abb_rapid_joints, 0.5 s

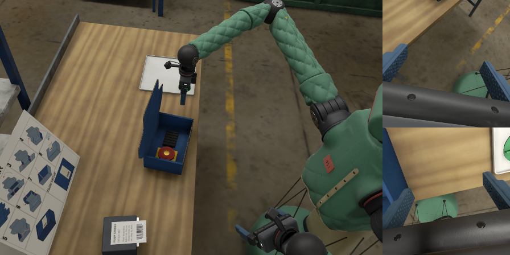R joints -24 109 26 115 106 -83 49, 627 -515 973, 0 1 -100, -30 -95 -1, 104. L joints 107 70 -82 131 122 -58 -10, 561 173 1125, 17 -72 -68, -96 -28 5, 110. Torso joints 515. Base. Camera 917 520 2019, -21 -61 -76, -97 21 10
T_ROB_R: MoveAbsJ [-23.8,108.9,26.5,114.7,106.5,-83.5,49.3], vmax, fine, tool0;
T_ROB_R: g_MoveTo 104.2;
T_ROB_L: MoveAbsJ [107.5,70.5,-82.1,131.3,121.7,-57.6,-10.4], vmax, fine, tool0;
T_ROB_L: g_MoveTo 110.0;
Set_torso [515.0];
Set_base [0.0,0.0,0.0];

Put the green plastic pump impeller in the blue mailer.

T_ROB_R: MoveAbsJ [-11.5,90.1,23.2,112.0,94.4,-100.6,38.7], vmax, fine, tool0;
T_ROB_L: MoveAbsJ [107.5,70.4,-82.1,131.1,121.8,-57.7,-10.5], vmax, fine, tool0;
